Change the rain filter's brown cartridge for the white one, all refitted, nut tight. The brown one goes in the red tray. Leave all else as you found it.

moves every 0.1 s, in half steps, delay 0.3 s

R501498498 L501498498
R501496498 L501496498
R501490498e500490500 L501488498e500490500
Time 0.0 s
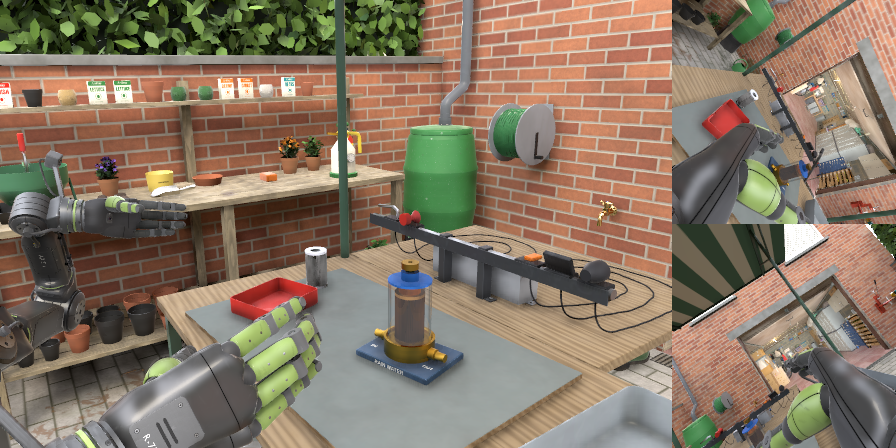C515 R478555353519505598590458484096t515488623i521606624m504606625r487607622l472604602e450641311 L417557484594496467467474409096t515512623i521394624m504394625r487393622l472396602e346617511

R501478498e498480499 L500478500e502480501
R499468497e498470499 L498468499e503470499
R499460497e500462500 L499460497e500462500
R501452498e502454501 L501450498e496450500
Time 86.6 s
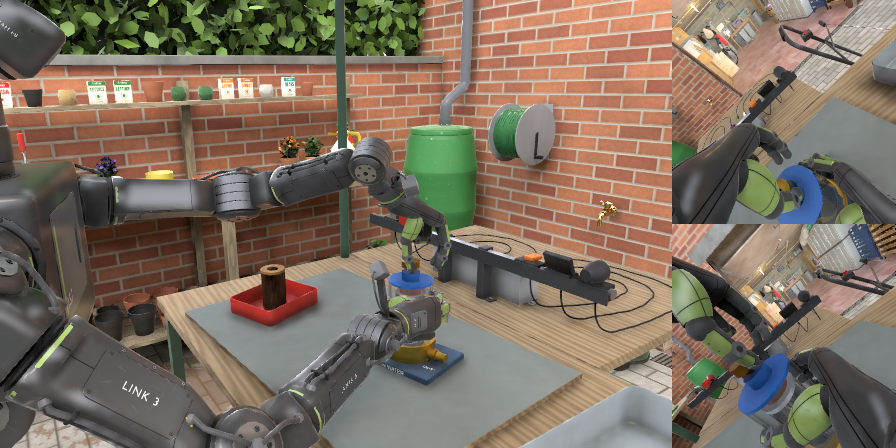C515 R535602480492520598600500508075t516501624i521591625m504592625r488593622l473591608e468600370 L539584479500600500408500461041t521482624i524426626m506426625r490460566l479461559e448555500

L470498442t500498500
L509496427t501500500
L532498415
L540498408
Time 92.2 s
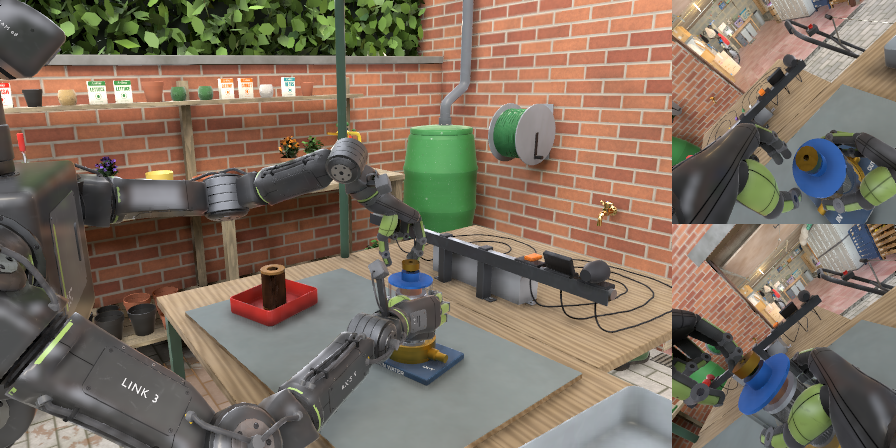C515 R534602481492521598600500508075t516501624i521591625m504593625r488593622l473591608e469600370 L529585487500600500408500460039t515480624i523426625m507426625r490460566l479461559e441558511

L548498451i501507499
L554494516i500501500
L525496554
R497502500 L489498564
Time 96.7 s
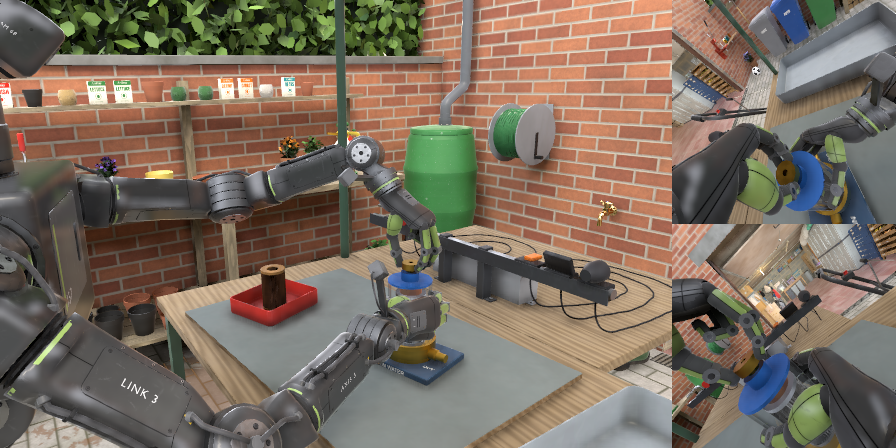C515 R534602481492520598600500508075t515502624i521591625m504593625r488594622l473592608e468600370 L534584480500600500417500556025t517473624i524433625m506433625r489457556l478458551e444557507

L498494499500528500500t498465485
Lt497465485i497518494
hold
hold
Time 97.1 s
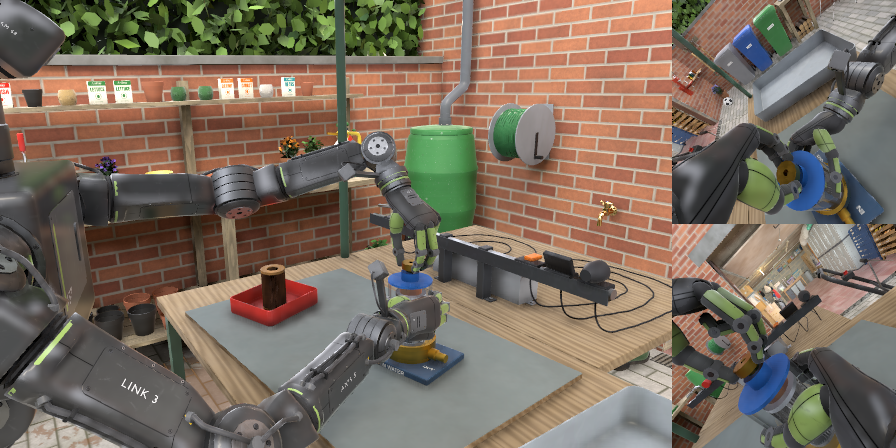C515 R534602481492520598600500508075t515502624i521591625m504593625r488594622l473592608e468600370 L534585480500600500439500579024t519473624i524434625m506434625r490457556l478458551e449553499

Lt498481494i499509497m500508497
Lt501500500i501500500m500501500
Lt500502500i500498500m500498500
Lt500504500i500496500m500496500
Lt498509500i499490500m500489500r500501502l500501501
Lt496511499i499489500m500488500r500502505l501503503
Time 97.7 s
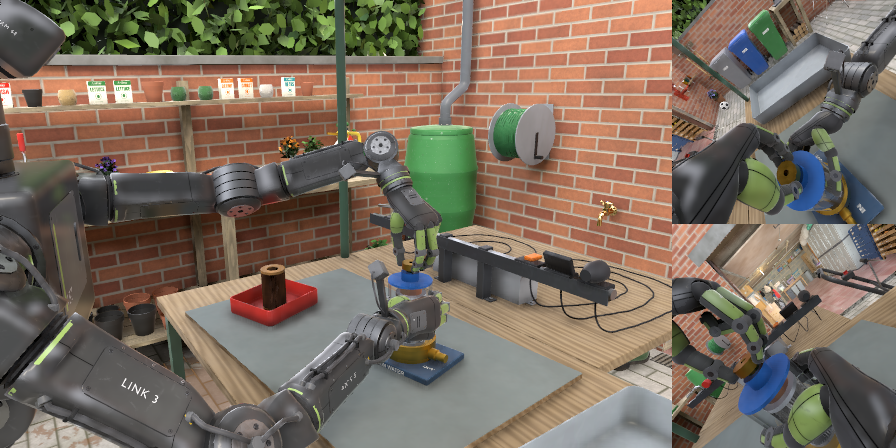C515 R534602481492520598600500508075t515502624i521591625m504593625r488594622l473592608e468600370 L534584480500600500440500580027t520475625i525433625m506433625r490457556l478458551e450551498

Lt496508500i499493500m500493500r500501504l501502505
Lt497503500r500503504
Lt499499500r500502504l500500502
Ll500500502
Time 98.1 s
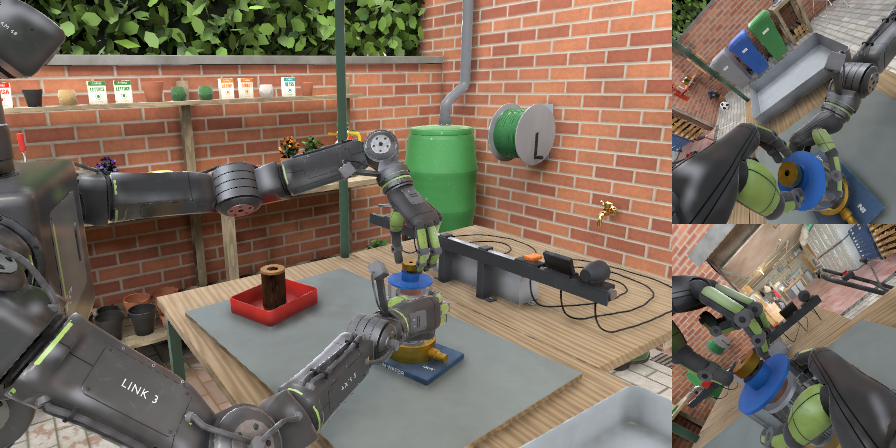C515 R534602480492520598600500508075t515502624i521591625m504593625r488594622l473592608e468600370 L534584480500600500441500580047t517484624i524422626m506422625r490458559l478460553e450551498

Lt499499500
Lr500500502l501500502
hold
Lr500500502l501500502
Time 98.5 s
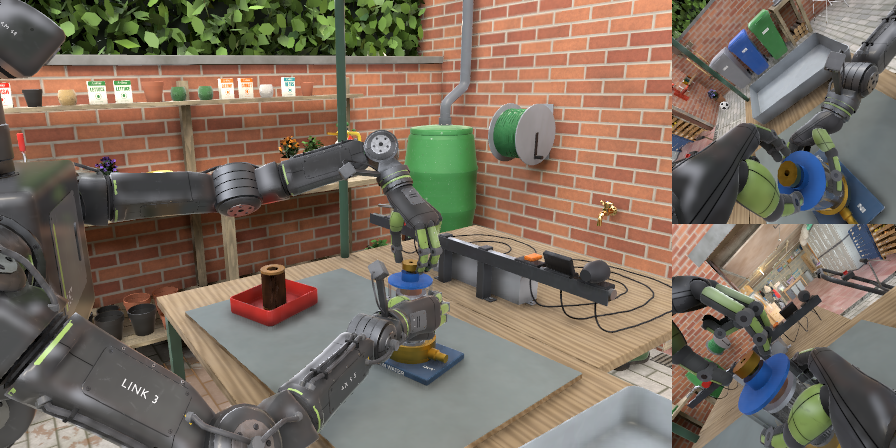C515 R534602480492520598600500508075t515502624i521591625m504593625r488594622l473592608e468600370 L534584480500600500441500580049t516485624i524421626m506421625r490461563l478461556e450551498

Lr500499501l500500502
hold
hold
hold
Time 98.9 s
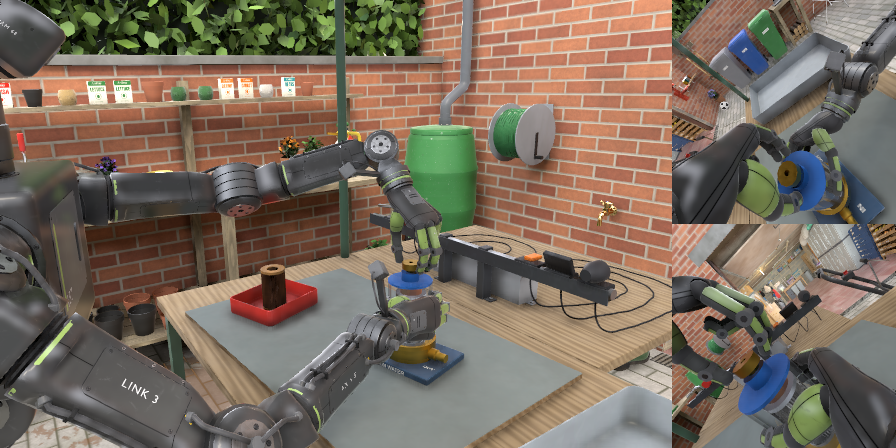C515 R534602481492520598600500508075t515502624i521591625m504593625r488594622l473592608e468600370 L534584480500600500441500580048t515485624i524421626m506421625r490461565l479461559e450551498

hold
L496498499
hold
hold
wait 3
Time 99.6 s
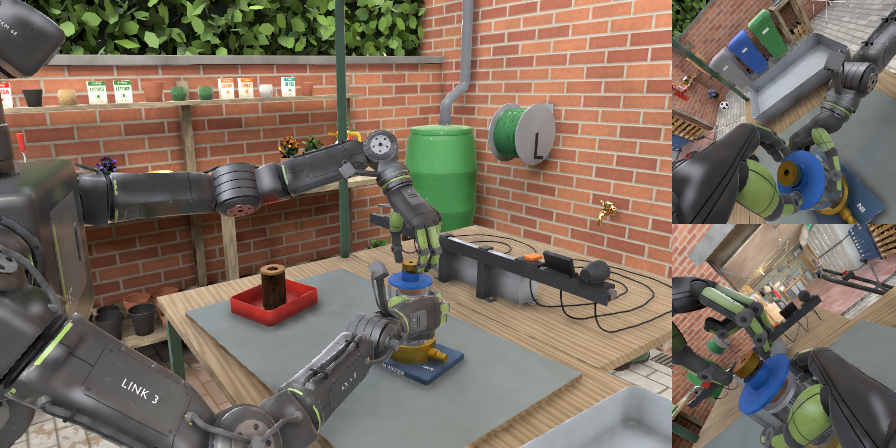C515 R534602481492520598600500508075t515502624i521591625m504593625r488594622l473592608e468600370 L534584480500600500441500580048t515485624i524421626m506421625r490460566l478461560e450551498

L497500497501470498500
L495500496501440498500e464534556
L494502498500426497500
L497500497498420499500
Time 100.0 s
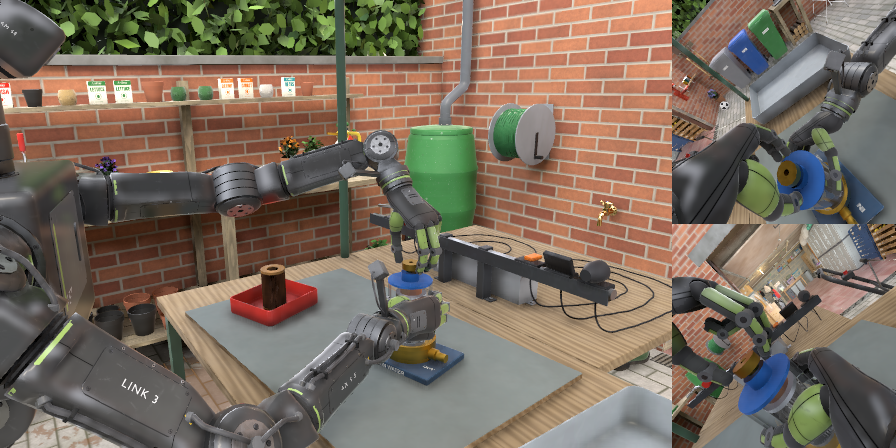C515 R534602480492520598600500508075t515502624i521591625m504593625r488594622l473592608e468600370 L534584480500600500441500580048t515485624i524421626m506421625r490460566l478461560e450551498

L498498496500416500500
L500496497501414498500
L500496497500414497500
L500498497500414497500
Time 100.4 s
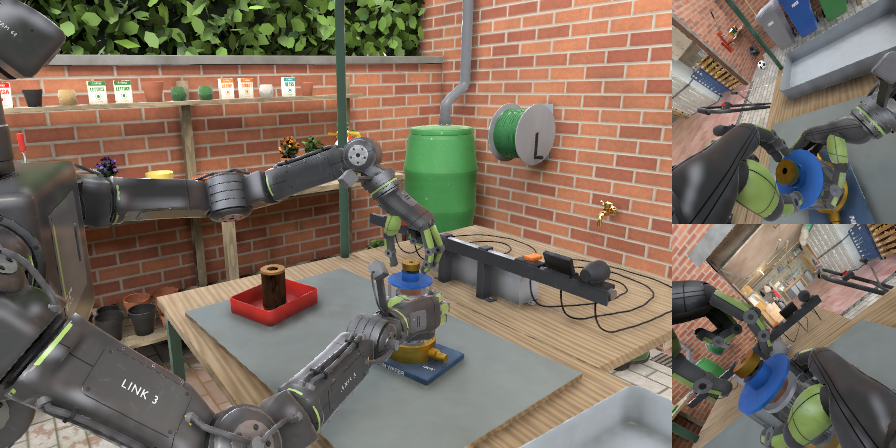C515 R534602481492520598600500508075t516502624i521591625m504593625r488594622l473592608e468600370 L534584480500600501408500540048t515485624i524421626m506421625r490460566l478461560e443557509

L500496497501436498500
L498496499501472498500
hold
hold
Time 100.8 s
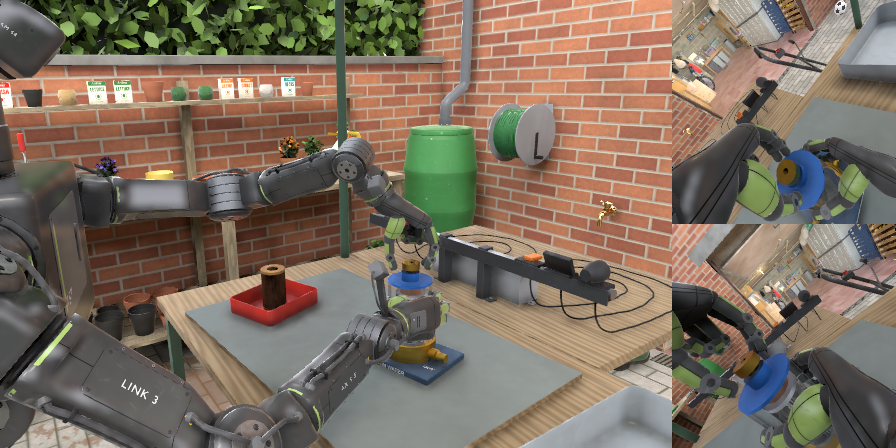C515 R534602481492520598600500508075t515502624i521591625m504593625r488594622l473592608e468600370 L534584480500600500403500477048t515485624i524421626m506421625r490460566l478461560e444557507

Lt500499500i500501500m500501500
L500498497t500495500i500505500m500505500
hold
L498498496t500495500i500505500m500505500
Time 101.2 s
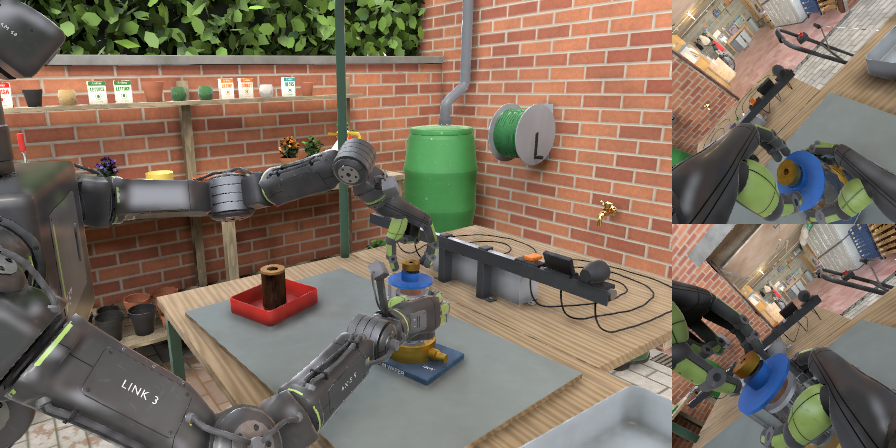C515 R534602480492520598600500508075t515502624i521591625m504593625r488594622l473592608e468600370 L534584480500600501406501465048t515485624i524421626m506421625r490460566l478461560e445557506

Lt500496500i500505500m500505500
Lt500496500i500505500m500505500
Lt500496500i500506500m500505500
Lt500495500i500506500m500505500
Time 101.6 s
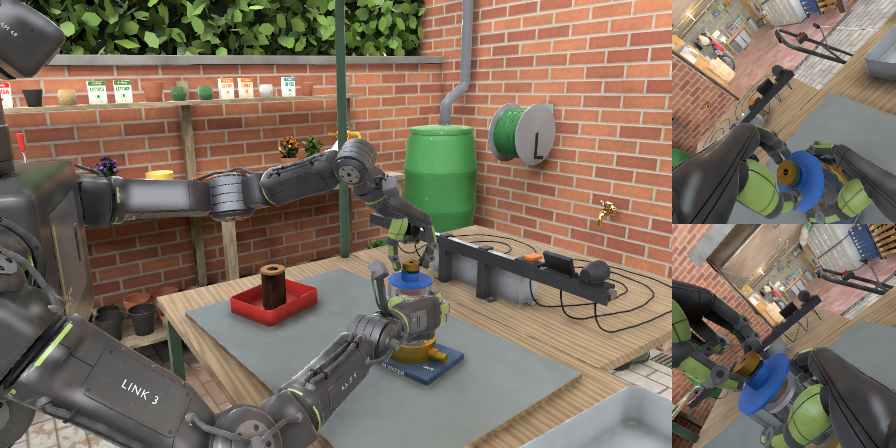C515 R534602480492520598600500508075t515502624i521591625m504593625r488594622l473592608e468600370 L534584480500600501406500465039t515480624i524426626m506426625r490460566l478461560e445557505

Lt500495500i500501500m500499500
Lt500498500m500499500
Lt501487497i499508498m500507498r500500499l501500499
Lt502475491i498516495m499515494r500500497l501500497
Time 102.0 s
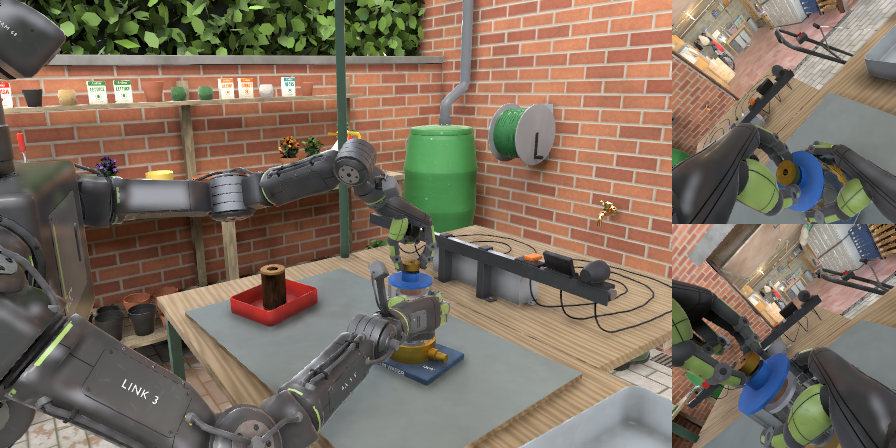C515 R534602481492520598600500508075t515502624i521591625m504593625r488594622l473592608e468600370 L534584480500600501406500465029t515476625i524432626m506431626r490460566l478461560e445557505

Lt504465485i497521493m499520492
L498498499r500500497
Li497520493r500500497l501500498
Ll501499498
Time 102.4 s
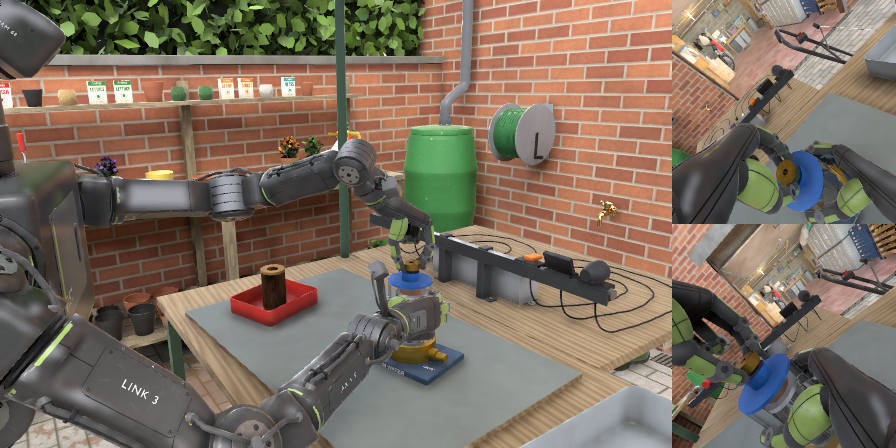C515 R534602481492520598600500508075t516502624i521591625m504593625r488594622l473592608e468600370 L534584480500600501406500465025t515473624i524433625m506432625r490460564l479461558e445557505

Lt502466486r500500497l500500498
Ri500482500r499495500l500499500 L498498499499514502500r500500497l500500498
L500498500499530502500
L498498499500538500500r500499497l500499498e490500515
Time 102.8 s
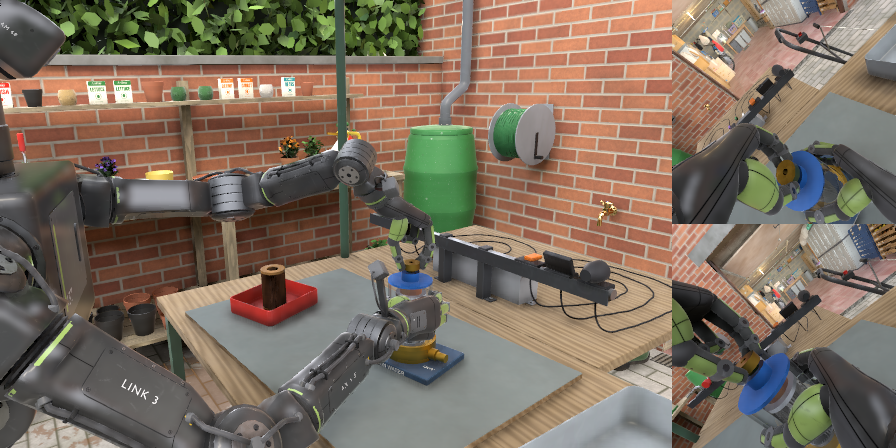C515 R534602480492520598600500508075t516502624i521591625m504593625r488594622l473592608e468600370 L534584480500600501406500465024t517473624i523433625m505433625r490460561l479460555e445557505

L498498499500542500500
L498498499499544502500t499466485l500499498
L497498497499546502500
L498500496500546500500t498466485r500499499l500499499
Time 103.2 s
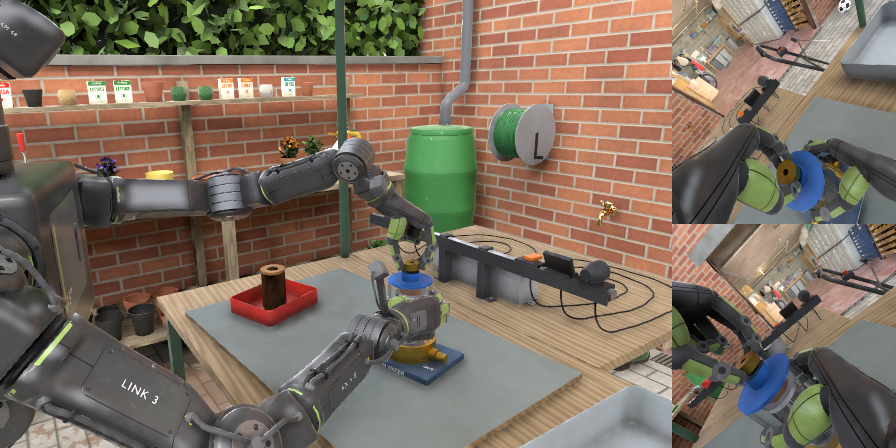C515 R534602481492521598600500508075t516501624i522591625m504593625r488594622l473591608e468600370 L534584480500600501401500486024t518473624i523433625m505434625r490460558l479460553e443557508

L498498496500544500500
L497498497500544500500
L497498497500544500500m501516494r499498499
L498498499499544502500
